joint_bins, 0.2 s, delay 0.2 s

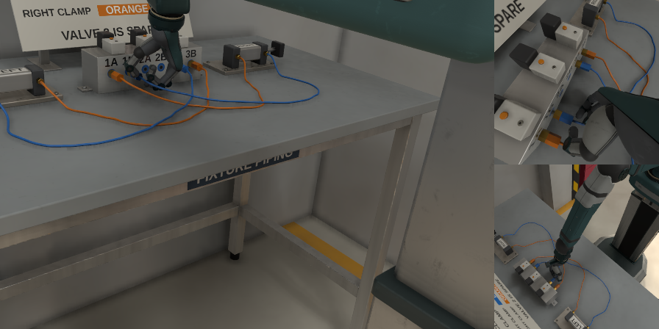R joints 8 71 82 12 99, 659 -53 30, 37 55 -75, -9 -78 -61, 10, tips 18 29 106, 18 65 108, 7 43 74. Torso joints 818. Camera -226 462 358, 66 -62 -43, -65 -76 9

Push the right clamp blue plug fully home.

128 128 128 128 128 2 128 128 128 129 125 128 128 128 128 128
